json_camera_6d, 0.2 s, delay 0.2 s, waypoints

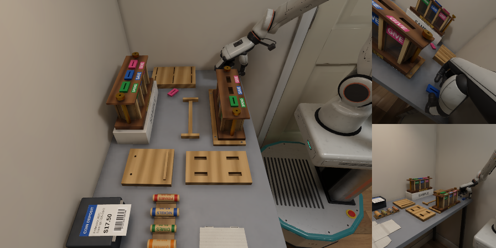R 214 -234 1024, -3 68 73, -100 2 -5, 23, tips 24 35 155, 24 98 157, 9 62 105, -14 57 94, -31 55 85. Base. Camera 620, -3 -68 -73
{"arm": {"position": [0.214, -0.234, 1.024], "rotation": [0.045, 0.734, -0.678, -0.999, 0.016, -0.050], "gripper": 0.023, "thumb": [0.024, 0.035, 0.155], "index": [0.024, 0.098, 0.157], "middle": [0.009, 0.062, 0.105], "ring": [-0.014, 0.057, 0.094], "little": [-0.031, 0.055, 0.085]}, "base": [0.000, 0.000, 0.000]}

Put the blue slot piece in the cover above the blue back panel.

{"arm": {"position": [0.215, -0.224, 1.036], "rotation": [0.046, 0.734, -0.678, -0.999, 0.016, -0.050], "gripper": 0.014, "thumb": [0.025, 0.040, 0.155], "index": [0.025, 0.089, 0.157], "middle": [0.009, 0.062, 0.105], "ring": [-0.014, 0.057, 0.094], "little": [-0.030, 0.056, 0.084]}, "base": [-0.001, 0.000, 0.000]}
